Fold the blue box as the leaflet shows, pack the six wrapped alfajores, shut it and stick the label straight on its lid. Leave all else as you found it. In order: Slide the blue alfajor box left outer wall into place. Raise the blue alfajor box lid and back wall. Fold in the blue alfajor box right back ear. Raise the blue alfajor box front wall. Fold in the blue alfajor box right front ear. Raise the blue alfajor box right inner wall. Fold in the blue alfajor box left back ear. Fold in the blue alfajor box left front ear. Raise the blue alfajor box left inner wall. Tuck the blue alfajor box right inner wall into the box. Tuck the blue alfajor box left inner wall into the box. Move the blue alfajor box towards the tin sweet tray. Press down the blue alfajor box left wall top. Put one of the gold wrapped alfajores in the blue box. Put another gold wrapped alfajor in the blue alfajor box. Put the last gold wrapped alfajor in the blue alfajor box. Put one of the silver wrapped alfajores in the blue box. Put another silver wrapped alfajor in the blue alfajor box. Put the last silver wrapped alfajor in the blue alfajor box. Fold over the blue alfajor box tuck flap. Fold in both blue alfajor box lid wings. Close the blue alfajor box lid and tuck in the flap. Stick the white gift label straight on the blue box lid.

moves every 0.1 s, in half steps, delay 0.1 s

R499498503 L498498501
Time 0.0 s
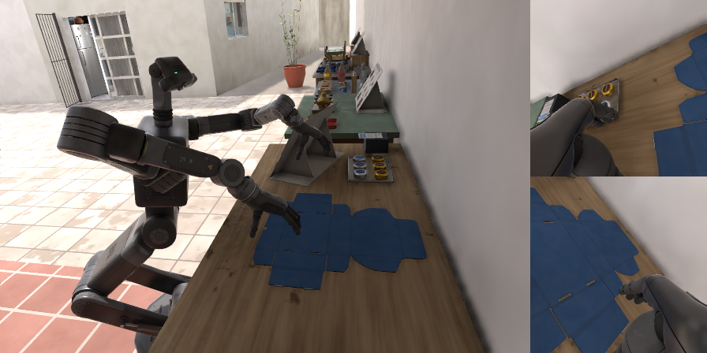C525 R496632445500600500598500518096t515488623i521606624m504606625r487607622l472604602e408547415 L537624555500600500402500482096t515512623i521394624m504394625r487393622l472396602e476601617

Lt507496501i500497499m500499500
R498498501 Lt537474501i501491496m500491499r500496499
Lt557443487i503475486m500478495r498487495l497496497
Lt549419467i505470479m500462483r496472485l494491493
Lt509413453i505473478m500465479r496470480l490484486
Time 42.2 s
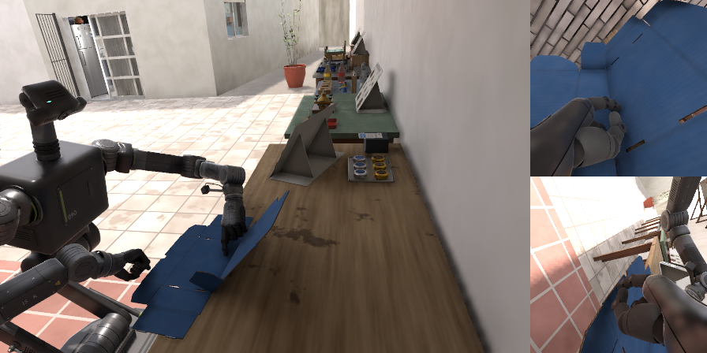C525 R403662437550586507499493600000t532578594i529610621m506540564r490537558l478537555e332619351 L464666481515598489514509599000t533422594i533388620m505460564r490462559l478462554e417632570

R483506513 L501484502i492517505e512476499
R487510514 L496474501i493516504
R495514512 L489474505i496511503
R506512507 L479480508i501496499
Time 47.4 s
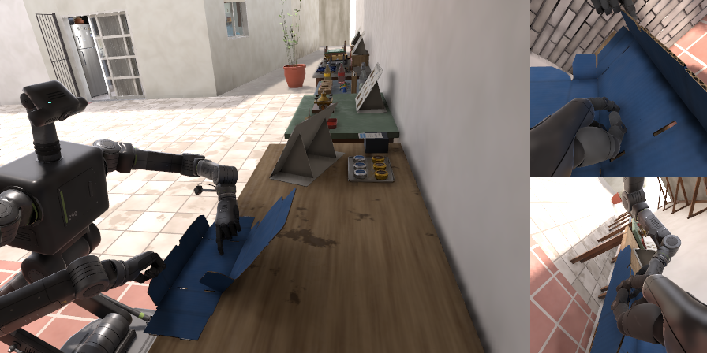C525 R416656428544588519512473595000t532577595i528605623m506540564r490537558l478537555e332619351 L459666483516598489511509599000t533422594i529389621m505460564r490462559l478462554e415632576

R462532450501500498500i501504498 Li503524505
R473530443504500493500
R483526442508500483500
R487522443512502476500i500501500
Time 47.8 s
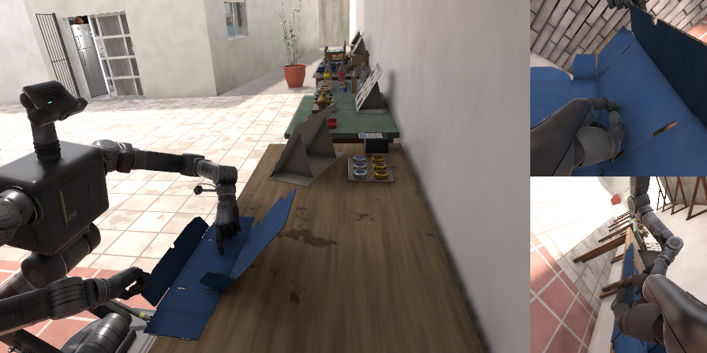C525 R409662419546586521512471595000t532577595i529609621m506540564r490537558l478537555e320613350 L459666483516598489511509599000t533422594i529389621m505460564r490462559l478462554e415632576

R492518453512504474500
R499510471508504481500 Li503524505
hold
Li503525506
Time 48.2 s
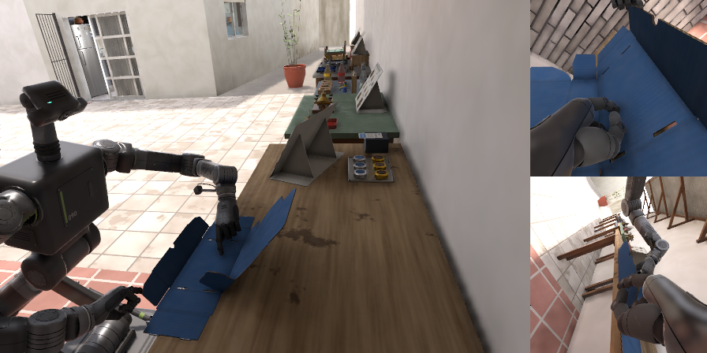C525 R407665409558577526509463592000t532577595i529610621m506540564r490537558l478537555e313608350 L459666483516598489511509599000t533422594i529389621m505460564r490462559l478462554e415632576

hold
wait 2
R499498504 Li503524505
R500498506
hold
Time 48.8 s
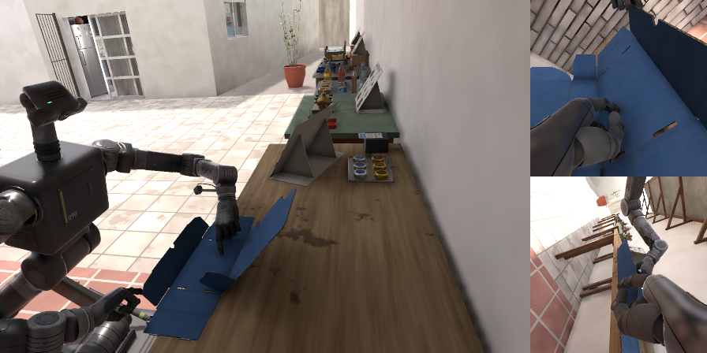C525 R408665409559577526509462592000t532577595i529610621m506540564r490537558l478537555e313608350 L459666483516598489511509599000t533422594i529390622m505460564r490462559l478462554e415632576

hold
hold
R516510490500496500500
R532520481500492500500 Li503523504
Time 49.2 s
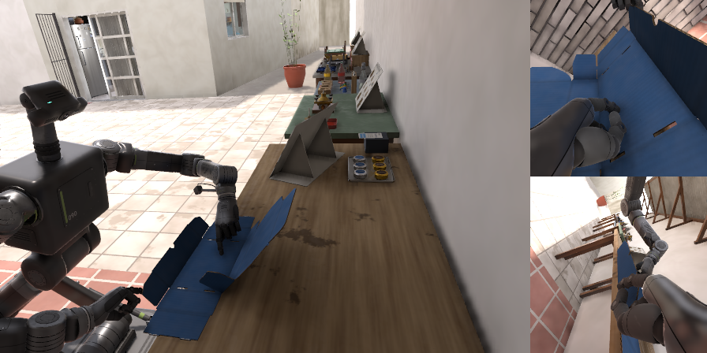C525 R408665410559577526509462592000t532577595i529610621m506540564r490537558l478537555e313608350 L459666483516598489511509599000t533422594i529390622m505460564r490462559l478462554e415632576

R544520478500492500500
R545506484499494502500
R547484490499494504500 Li503523504
R548468494500494508500
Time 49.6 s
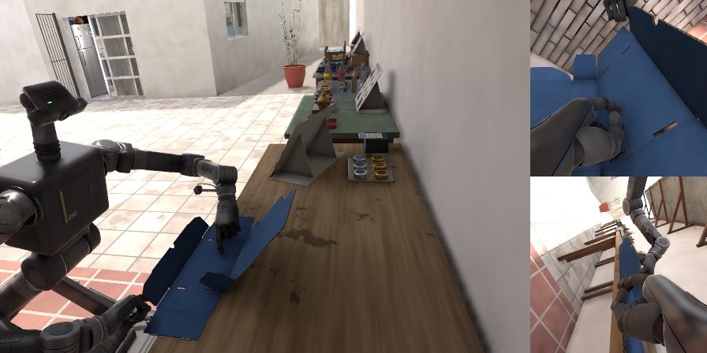C525 R416668406557577529504462593000t532577595i529610621m506540564r490537558l478537555e319616350 L459666483516598489511509599000t533422594i529390621m505460564r490462559l478462554e415632576

R549464499500494508500
R547466506500496508500
R544472519500496508500 Li502524505
R539476529500496508500i498500500
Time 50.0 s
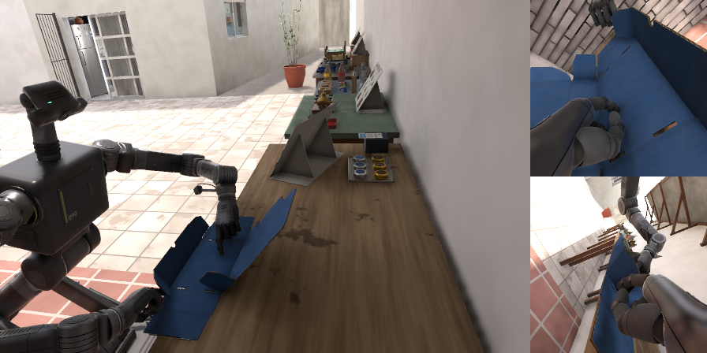C525 R425662406551580531503462593000t532577595i530610621m506540564r490537558l478537555e327621351 L459666483516598489511509599000t533422594i529390621m505460564r490462559l478462554e415632576

R535482540500494508500
R530486544500494508500
R523490550500494508500
R518496551500496508500i499501500
